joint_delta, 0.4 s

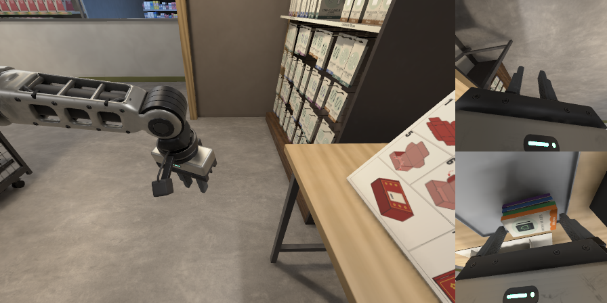R joints 107 78 -115 47 112 -101 -138, 341 -610 58, -10 33 -94, -96 -29 0, 110. L joints 108 51 -108 124 83 -74 65, 413 176 64, 26 -3 -97, 13 99 0, 30. Torso joints 282. Base. Camera 124 23 391, 78 21 -59, 26 -97 0

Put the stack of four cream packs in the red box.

R501508500518492513509500 B500500500
